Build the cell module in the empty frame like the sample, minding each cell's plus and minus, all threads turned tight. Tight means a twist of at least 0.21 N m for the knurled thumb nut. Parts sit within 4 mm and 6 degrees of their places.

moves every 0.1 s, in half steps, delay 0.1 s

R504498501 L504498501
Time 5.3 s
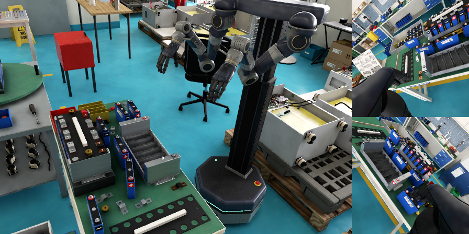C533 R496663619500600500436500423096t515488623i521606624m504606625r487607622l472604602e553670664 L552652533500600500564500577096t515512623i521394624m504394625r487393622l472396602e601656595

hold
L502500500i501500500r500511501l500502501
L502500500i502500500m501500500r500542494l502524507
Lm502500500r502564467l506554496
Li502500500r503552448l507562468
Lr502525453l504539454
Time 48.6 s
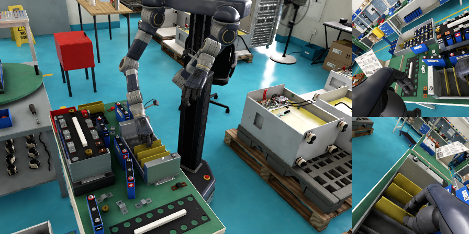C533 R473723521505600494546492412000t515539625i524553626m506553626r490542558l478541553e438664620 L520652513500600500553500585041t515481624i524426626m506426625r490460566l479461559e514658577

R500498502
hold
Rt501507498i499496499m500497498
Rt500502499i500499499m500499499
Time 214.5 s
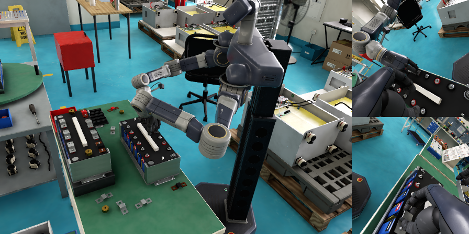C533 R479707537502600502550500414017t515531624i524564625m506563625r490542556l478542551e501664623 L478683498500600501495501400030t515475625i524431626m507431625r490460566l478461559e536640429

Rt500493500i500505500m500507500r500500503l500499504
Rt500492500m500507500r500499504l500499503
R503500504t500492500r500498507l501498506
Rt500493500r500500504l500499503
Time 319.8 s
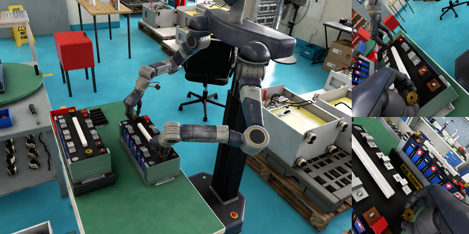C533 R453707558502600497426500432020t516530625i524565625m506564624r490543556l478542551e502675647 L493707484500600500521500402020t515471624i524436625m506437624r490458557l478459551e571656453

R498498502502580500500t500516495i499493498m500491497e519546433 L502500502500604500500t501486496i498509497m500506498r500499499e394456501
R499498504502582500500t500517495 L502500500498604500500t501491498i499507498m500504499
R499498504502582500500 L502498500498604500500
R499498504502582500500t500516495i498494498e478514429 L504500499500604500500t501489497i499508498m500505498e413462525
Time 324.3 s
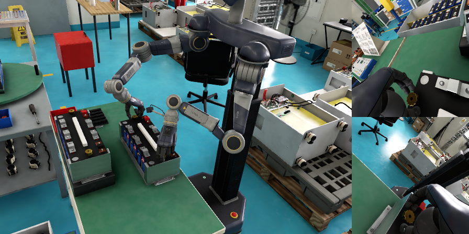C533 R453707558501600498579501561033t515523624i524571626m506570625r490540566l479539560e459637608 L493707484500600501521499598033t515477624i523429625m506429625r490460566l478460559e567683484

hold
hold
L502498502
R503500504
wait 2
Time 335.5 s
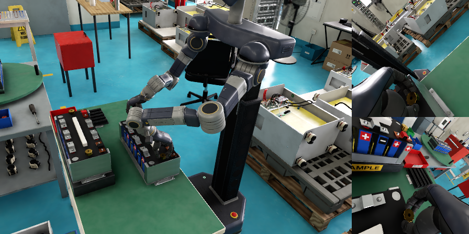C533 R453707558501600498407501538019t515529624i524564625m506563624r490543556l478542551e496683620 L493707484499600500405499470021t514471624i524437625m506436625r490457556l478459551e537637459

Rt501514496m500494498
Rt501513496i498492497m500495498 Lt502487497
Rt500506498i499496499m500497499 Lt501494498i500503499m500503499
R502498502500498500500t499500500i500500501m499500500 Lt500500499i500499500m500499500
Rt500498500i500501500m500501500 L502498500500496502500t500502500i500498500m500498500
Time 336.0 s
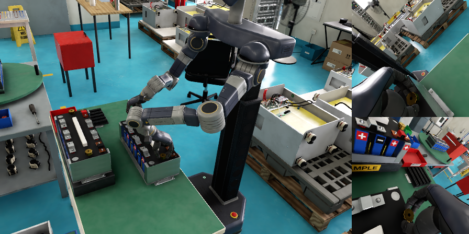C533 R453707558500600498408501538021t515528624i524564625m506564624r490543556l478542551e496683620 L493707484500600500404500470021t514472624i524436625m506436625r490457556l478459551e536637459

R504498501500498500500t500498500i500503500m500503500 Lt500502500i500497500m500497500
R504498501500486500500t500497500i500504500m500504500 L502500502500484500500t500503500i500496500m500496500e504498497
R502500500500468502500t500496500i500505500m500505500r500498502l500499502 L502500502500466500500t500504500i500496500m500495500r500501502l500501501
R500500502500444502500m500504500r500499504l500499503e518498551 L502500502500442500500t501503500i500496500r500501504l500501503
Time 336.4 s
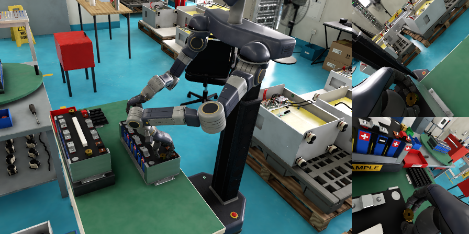C533 R453707558500600498406501533026t515526624i524567626m506567625r490543556l478542551e497683621 L493707484500600500406500465027t514475624i524433625m506433625r490457556l478459551e537637459

R500498502500418502500r500498507l501498506e519488578 L502500502500418500500r500503505l501503504
R502498502498404502500i499501500m501501501l501499503e512472593 L502498502500406502500r500501506l501501506
R502498502498400502500i499500500r500500504 L502498502500402502500m501500500l500500504
R502500502498400502500r500500502l500500502 L502498502500400500500r500500504l500500503e587528475
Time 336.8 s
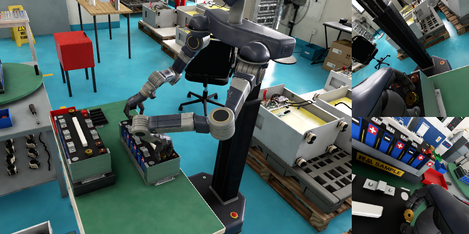C533 R453707558500600498405500468033t515523624i524571626m506571625r490541562l479540556e500677642 L493707483499600499448499415034t515477624i524430625m506429626r490460562l479461556e552644452

R502500502498402500500r500500502 L502500502500402500500l500500502
R502500502500406500500r500500502 L502500502500406500500r500500502e593524488
R500498502498410500500r500500502l500500502 L500498500500410502500l501500501
R498496500498412500500r500499501 L502498500500412500500r500500501
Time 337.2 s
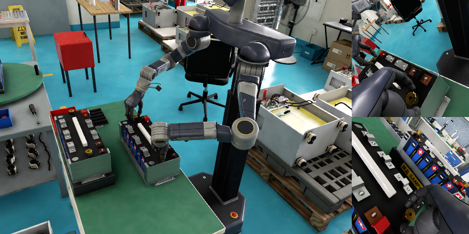C533 R454708558501600499452500412033t515523624i524571626m507571626r490541565l478540557e489659656 L493707484500600499520499402034t515478624i524430625m507429626r490460565l478461559e573649449

R498496500498414502500r500499501e449452492 L502498502502414500500e576514503
R498496498498414502500 L502498502500416502500
R500496498498416500500l501499501 L502500502500416500500
R502496500498416500500 L502500502500416500500
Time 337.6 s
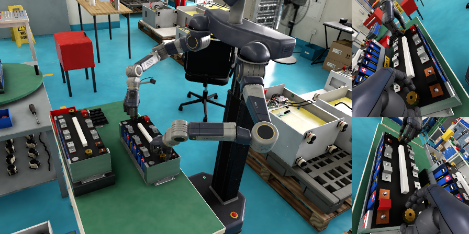C533 R453707558500600499516499401033t515523624i524571626m507571626r490540566l478540559e479652652 L493707484500600499576499434034t515478624i524429625m507429626r490460566l479461559e588652451

R502498500498416502500e452484442 L502500502500418500500
R502498500498416502500 L502498502500418500500
R502500500498416502500 L500498500500416500500
R502500500498410502500e451472418 L500500500500408500500
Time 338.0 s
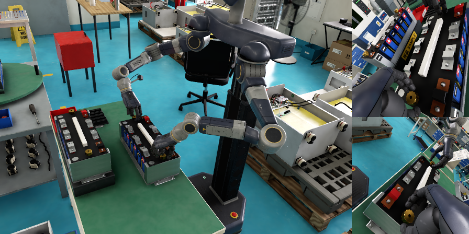C533 R453707558500600498572498430033t515523624i524571626m507571626r490540566l479539560e469648638 L494707484501600500600499492034t515478624i524429625m507429626r490460566l479461559e593661458

R502500502500404502500 L500498500498402500500
R500498502501402504500 L502498498498400500500
R500498502500400502500e470466408 L502500498500400498500
R502500502500400502500 L504502499500400498500
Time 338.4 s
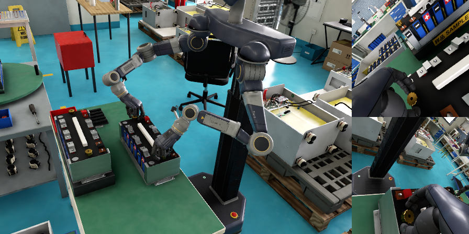C533 R453707558500600498599499487033t515523624i524571626m507571626r490540566l479539560e462643624 L493707484500600501585500553034t515478624i524429625m507429626r490460566l479461559e588675470

R502500500498408502500 L504504501500406498500e411528546
R502498500500428502500 L504502501500424498500
R502498502500450502500 L504500501498448498500
R502500502500476502500 L505500503498474498500
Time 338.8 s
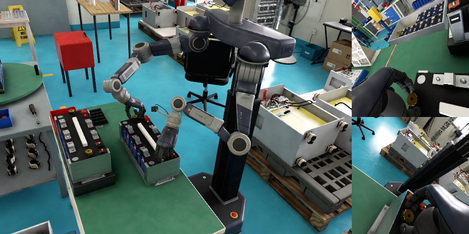C533 R453707558501600498585500552033t515523624i524571626m507571626r490540566l479539560e459638609 L493707484499600501532499595034t515478624i524429625m507429626r490460566l479461559e571682481

R502500502500494500500
Re499492494 L502500500
hold
hold
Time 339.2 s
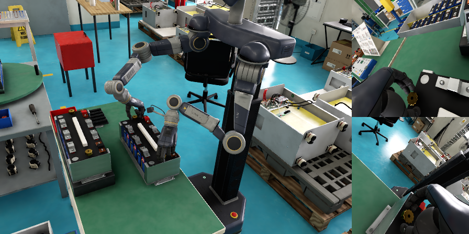C533 R453707558501600498579501561033t515523624i524571626m507571626r490540566l479539560e459636607 L493707484500600500521500598034t515478624i524429625m507429626r490460566l479461559e568682482

R502498500t500504501i500494500m500494500 Lt500496501i500504501m500506500
L502500502500502500500
R502498500500502500500t500504500i500494500m500494500 Lt500496500i500504500m500506500
Ri500498499m500499499 L502498502500502500500t500497500m500501500
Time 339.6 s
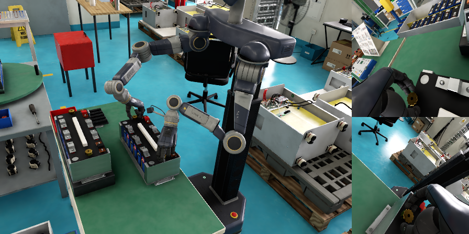C533 R453707558501600498579501561026t515525625i524567626m507567626r490540566l479539560e459636607 L493707484500600500522500598028t515475625i524432626m507433626r490460566l479461559e568682482

R502498502500502500500t500509497i500495498m500496498r500500499l500500499 Lt501491498i499505499m499504499r500500499
R502498502500506502500t501518495i499492497m499493497r500500497l500500497 L502498500500504500500t502481495i499509498m499508497r500500497l500500498
R502498502500520500500t501517495l501500497 L502498500500520500500t503472490i498514496m499513494
R502498502500540500500t502518495i498491498m499492497r500500497 L502498500500540500500t503472490r500500497l501500497e536498485
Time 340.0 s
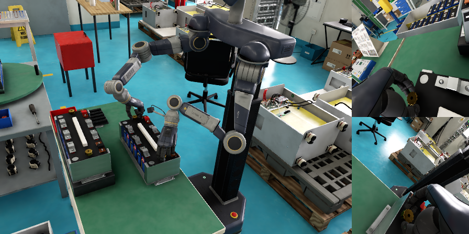C533 R453707558500600498582501557020t515528624i524564625m506564624r490540564l479539558e459637608 L493707484500600500526499597021t515472624i523436625m506437625r490460564l479461558e570682482

R504498501500566500500t503519494m500492497r500500497l501501497 L502498500500568500500t502474491m500511495r500500497
R504498501500588498500e510524559 L502498500500590500500t501477492i499511496m500509496l501499498e577480458
R502498500500598498500t503521493i499491497m500492497r500500497 L502498500500598500500t501480493i499510497m500508497r500500497l500500498
R502498500500600498500t504522493i499490497r500500497l500500498e524528581 L502498500500598500500t501483495i499508498m500507498l500500498e570442431
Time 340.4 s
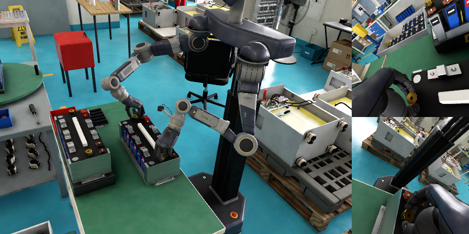C533 R453707558500600499600500506020t514528624i523563625m506563624r490540561l479540555e461642621 L493707484501600500573499568020t516471624i524436625m506438625r490460561l479460555e585678473

R502500502500598498500t504523492i498489496m500490496l500500498 L502498502500600502500t500485495i499507498m500506498r500500497l500500498
R504500501500598498500r500501497l500500498e539528586 L502500502502600500500t500486496m500505498r500499497l500499498
R504498501500594498500t503521493i498490497m500491496l500501498 L502500502502594500500t500488497i499506498l500499498
R502498502500588498500t503520494i499491497m499492497 L502500502502588500500t500489497
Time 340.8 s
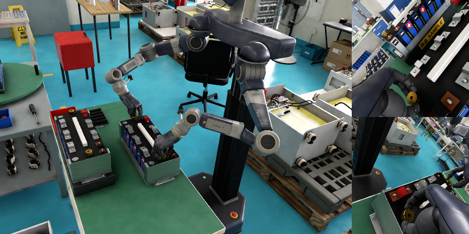C533 R453707558500600499582499443019t515529624i523563625m507563625r491540558l479540553e467647635 L493707484501600499600499509020t515471624i524436625m506437625r490460558l479460553e593665461

R502498502502584498500t503519494r499501499e545518562 L504500501500586500500i498507498r500499499l500499499
R504500501502584498500t503517495i499492497m499493497l500501499 L504500499500584500500t500487497i499508498l500499499e464458470
R504500501500584500500t502512497i499494498m500495498r499501499 L502498500502584500500t501485496i499509498m500508497r499499499
R504500501500584500500r500502499e550526535 L502498502502586500500t501484495i499511497m500509497r499499499
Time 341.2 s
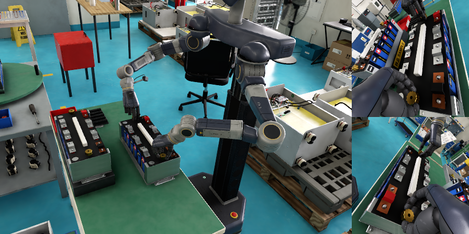C533 R453707558501600499521499402019t515529624i524564625m506563625r490541557l478541551e480651653 L493707484501600498580498440020t515470624i524435625m506436625r490459557l478459551e586649449

R504500501502584498500t503515496i499492498m500493497e551540521 L502500502502588500500i498510497
R504500501502586498500t504519494i498490497m500491496 L504500501502588500500t501486496m500508497r500499499
R504500499502586498500t504521494i498489497m500490496 L504498501500586500500t501488497i498508498
R504500499502590498500t504521493i498488497m500489496 L504498501498590500500m500507498e407478506
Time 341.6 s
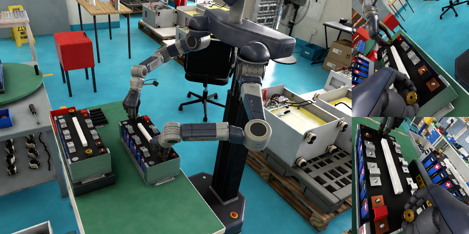C533 R453707558501600498458499409019t515529624i524564625m506564624r490543556l478542551e491661655 L493707484499600499526500403020t514471624i524436625m506436625r490458556l478458551e570647449

R504500499502596500500e549588439 L504500499500596500500r500499500
R504498499502600500500t504520494i498489497m500490497 L504500499500600498500t502488497i499507498m500506498
R504500499502600498500t503519495i498491497m499491497 L504500499498600500500t502489497i499506498m500505498e403470527
R504500499504600497500t503516495i498492497m499493497e501546400 L504500499500598500500t502490497
